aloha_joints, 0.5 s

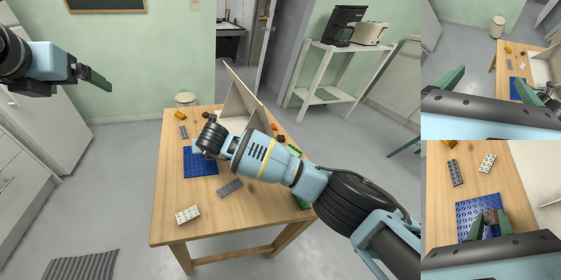R joints 102 4 -76 75 -145 74 57, 655 60 40, 59 14 -80, 24 -97 0, 30. L joints 107 55 -34 125 -122 110 55, 531 325 335, 73 11 -67, 15 -99 1, 110. Torso joints 311. Base. Camera 227 8 478, 74 7 -67, 9 -100 0
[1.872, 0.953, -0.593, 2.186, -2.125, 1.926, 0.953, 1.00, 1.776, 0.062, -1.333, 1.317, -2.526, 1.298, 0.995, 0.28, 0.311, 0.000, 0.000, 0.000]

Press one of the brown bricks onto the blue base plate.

[1.872, 0.953, -0.594, 2.184, -2.126, 1.925, 0.952, 1.00, 1.761, 0.060, -1.342, 1.303, -2.539, 1.278, 0.998, 0.19, 0.311, 0.000, 0.000, 0.000]
